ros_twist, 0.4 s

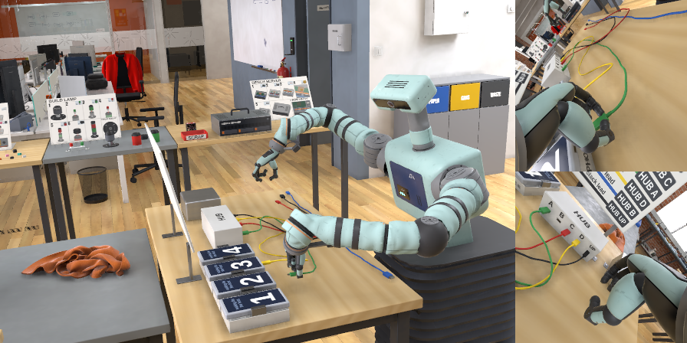R 499 -328 131, 0 0 -100, 100 0 0, 15, tips 14 20 91, 14 59 92, 5 37 62. L 586 206 37, -1 0 -100, 3 100 0, 2, tips 14 -28 91, 15 -48 92, 5 -38 53. Base. Camera 1011 1408 696, -26 -93 -28, -96 28 -5

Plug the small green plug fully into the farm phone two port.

right_twist: {linear: {x: 0.001, y: 0.000, z: 0.000}, angular: {x: 0.00, y: 0.00, z: 0.00}}
right_gripper: {position: 0.015}
right_thumb: {thumb_x: 0.000, thumb_y: 0.000, thumb_z: 0.000}
right_index: {index_x: 0.000, index_y: 0.000, index_z: 0.000}
right_middle: {middle_x: 0.000, middle_y: 0.000, middle_z: 0.000}
left_twist: {linear: {x: 0.070, y: 0.001, z: -0.005}, angular: {x: 0.01, y: 0.04, z: 0.07}}
left_gripper: {position: 0.000}
left_thumb: {thumb_x: 0.000, thumb_y: 0.000, thumb_z: 0.000}
left_index: {index_x: 0.000, index_y: 0.000, index_z: 0.000}
left_middle: {middle_x: 0.000, middle_y: 0.000, middle_z: 0.000}
cmd_vel: {linear: {x: 0.000, y: 0.000}, angular: {z: 0.000}}
